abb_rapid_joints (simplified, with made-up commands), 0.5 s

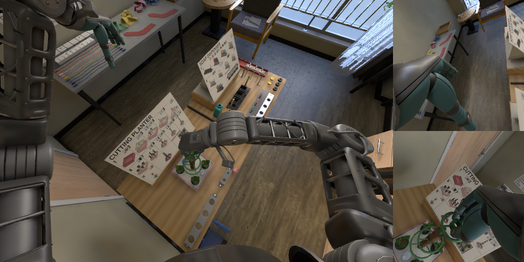R joints 61 44 -67 133 71 -68 7, 352 -15 402, 0 0 -100, 25 97 0, 15, tips 15 31 124, 24 61 125, 6 61 125, -10 42 56. L joints 79 26 -43 77 50 -94 22, 680 185 600, 0 0 -100, -98 18 0, 96, tips 15 12 123, 21 -106 124, 4 -106 125, -13 -107 122. Torso joints 554. Base. Head -10 66. Camera 219 -10 895, 40 -7 -91, -17 -99 0
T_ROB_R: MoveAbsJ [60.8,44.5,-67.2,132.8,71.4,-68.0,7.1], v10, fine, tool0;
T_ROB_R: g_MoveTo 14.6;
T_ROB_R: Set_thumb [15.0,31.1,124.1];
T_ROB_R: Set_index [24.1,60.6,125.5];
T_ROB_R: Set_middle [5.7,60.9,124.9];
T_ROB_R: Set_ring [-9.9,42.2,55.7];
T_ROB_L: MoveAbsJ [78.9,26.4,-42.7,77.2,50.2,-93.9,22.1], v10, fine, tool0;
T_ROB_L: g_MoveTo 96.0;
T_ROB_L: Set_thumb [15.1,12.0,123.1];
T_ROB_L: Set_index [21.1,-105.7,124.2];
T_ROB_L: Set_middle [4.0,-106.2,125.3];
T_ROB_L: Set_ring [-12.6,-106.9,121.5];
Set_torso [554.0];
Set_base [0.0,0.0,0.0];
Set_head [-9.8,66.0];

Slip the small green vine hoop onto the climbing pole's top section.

T_ROB_R: MoveAbsJ [57.9,43.8,-70.0,132.1,66.8,-65.7,6.6], v80, fine, tool0;
T_ROB_R: g_MoveTo 0.5;
T_ROB_R: Set_thumb [16.7,46.3,119.5];
T_ROB_R: Set_index [22.0,51.7,122.5];
T_ROB_R: Set_middle [5.9,54.0,121.8];
T_ROB_R: Set_ring [-9.9,41.8,56.5];
Set_base [-0.1,0.0,0.0];
Set_head [-9.6,65.9];
